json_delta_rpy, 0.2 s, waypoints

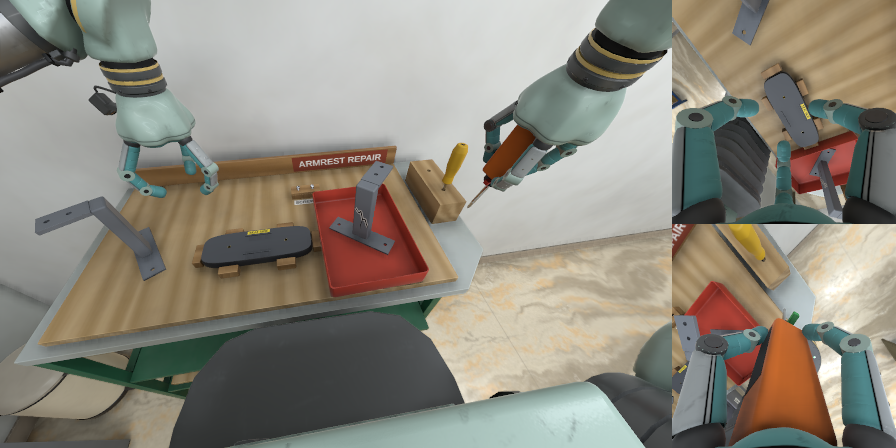R 372 -321 1099, 28 -8 -96, -90 -36 -23, 41, tips 0 -28 145, 28 16 146, -23 12 146. L 463 198 1059, -2 8 -100, 100 7 -1, 62, tips 0 39 141, 34 -20 140, -33 -20 141. Base. Head -8 48. Camera 103 -13 1316, 66 -10 -75, -15 -99 0

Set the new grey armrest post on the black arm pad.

{"right": {"position": {"x": -0.3, "y": 0.4, "z": 0.9}, "grip": 0.19, "thumb": {"thumb_x": 0.0, "thumb_y": 29.2, "thumb_z": -15.9}, "index": {"index_x": -38.8, "index_y": -21.2, "index_z": -25.0}, "middle": {"middle_x": 36.9, "middle_y": -20.0, "middle_z": -27.0}}, "left": {"position": {"x": 3.9, "y": 40.7, "z": 0.0}, "rotation": {"roll": 2.1, "pitch": 0.0, "yaw": 12.5}, "grip": 0.43, "thumb": {"thumb_x": 0.0, "thumb_y": -0.1, "thumb_z": 0.0}, "index": {"index_x": -0.1, "index_y": 0.1, "index_z": 0.1}, "middle": {"middle_x": 0.0, "middle_y": 0.1, "middle_z": 0.1}}, "base": {"forward": 0.1, "left": 0.0, "turn_left": 0.0}}
